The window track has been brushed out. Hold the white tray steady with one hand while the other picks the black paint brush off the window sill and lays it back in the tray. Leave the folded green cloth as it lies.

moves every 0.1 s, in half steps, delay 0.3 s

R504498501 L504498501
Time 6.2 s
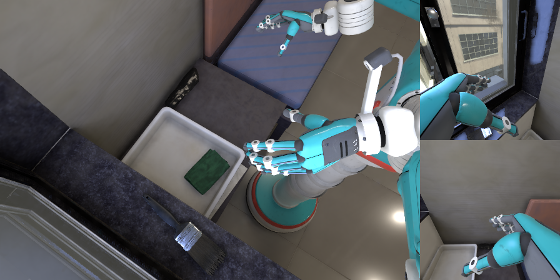C569 R532616353435565461447498585063t510492581i514569582m503570583r492570580l481569568e592610393 L517574282436561547570519569063t510508581i514431582m503430583r492430580l481431568e566583236

hold
L504494505497504503500
R503500501 L506484511493512509500e484508504
L509474518489520517500e472516506
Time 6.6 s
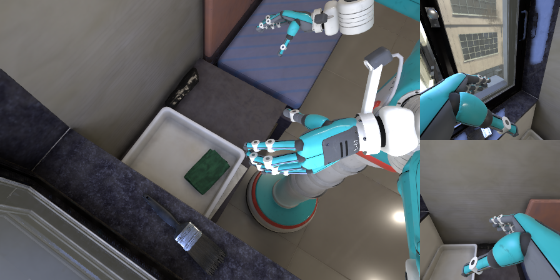C569 R532616353435565461447498585063t510492581i514569582m503570583r492570580l481569568e592609393 L517574282437562547570519569063t510508581i514431582m503430583r492430580l481431568e566583236

L510466522487524522500e465520509
L515456522484528527500e459520515
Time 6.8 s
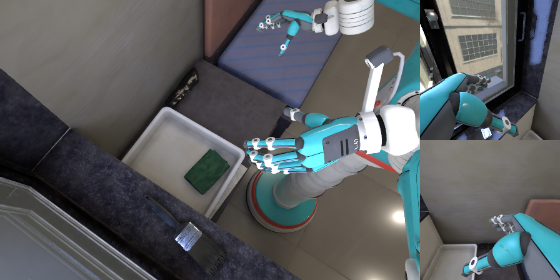C569 R532616353435565461447498585063t510492581i514569582m503570583r492570580l481569568e592610393 L518573283437561548572523566063t510508581i514431582m503430583r492430580l481431568e565584236

L518450519483530534500e452528520
L521444511483530540500e448536525
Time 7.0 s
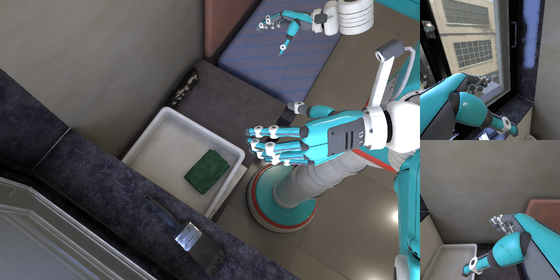C569 R532616353435565461447498585063t510492581i514569582m503570583r492570580l481569568e592609393 L518569286436559550575532558063t510508581i514431582m503430583r492430580l481431568e561586237

L523442498485526546500e442540534
L523444481488520549500e440546541
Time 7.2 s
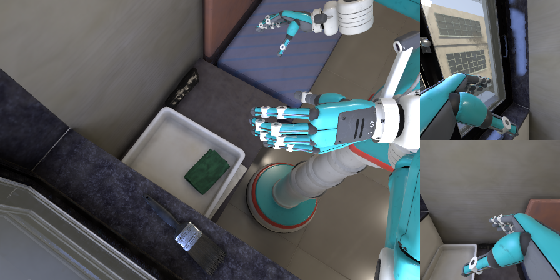C569 R532616353435565461447498585063t510492581i514569582m503570583r492570580l481569568e592609393 L520564288436554554576544547063t510508581i514431582m503430583r492430580l481431568e557588238

Re499502498 L519452463492512550500e443552548
L510464445497504546500e444558557
